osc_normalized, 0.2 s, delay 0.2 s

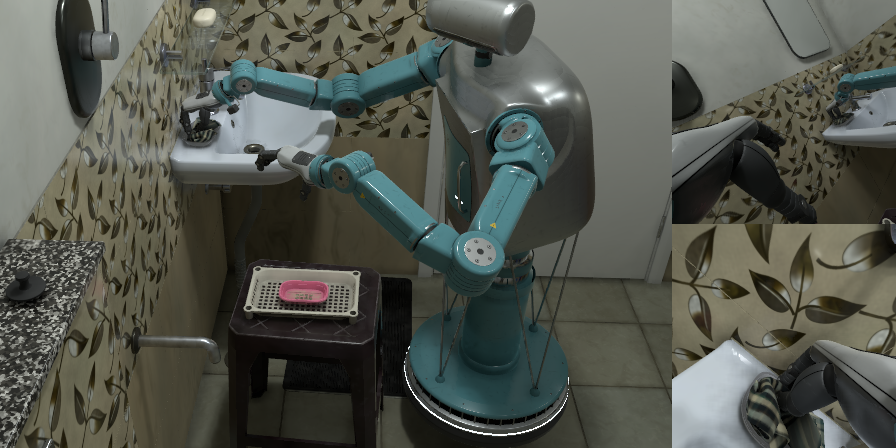R 770 -367 847, 22 -7 -97, 93 -28 23, 0, tips 14 36 125, 21 49 125, 4 48 125. L 575 126 988, 25 -51 -82, -70 49 -52, 91, tips 15 6 124, 21 -100 126, 4 -100 126. Base. Camera 706 1509 1849, -14 -81 -58, -99 17 1

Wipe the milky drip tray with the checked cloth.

[-0.102, -0.131, 0.000, 0.000, 0.000, 0.000, 0.99, 0.000, 0.000, 0.000, 0.000, 0.000, 0.000, 0.000, 0.000, 0.000, 0.000, 0.000, 0.000, 0.000, 0.000, 0.000, -0.88, 0.000, 0.000, 0.000, 0.000, 0.000, 0.000, 0.000, 0.000, 0.000, 0.000, 0.000, 0.000]
